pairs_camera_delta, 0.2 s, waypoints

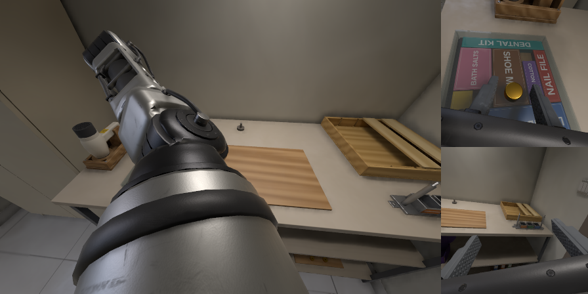R 309 308 -128, 38 -55 74, 85 -12 -52, 110. L -196 56 567, -74 28 61, 35 -61 71, 50. Base. Head 75 41. Camera 477, 0 -75 -66

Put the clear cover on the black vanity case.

R: position x=+0 y=+0 z=+0 | L: position x=+0 y=-23 z=-20 rotation rx=+0.1 ry=+0.0 rz=-0.1 | base forward=+0 left=+0 turn_left=+0.0
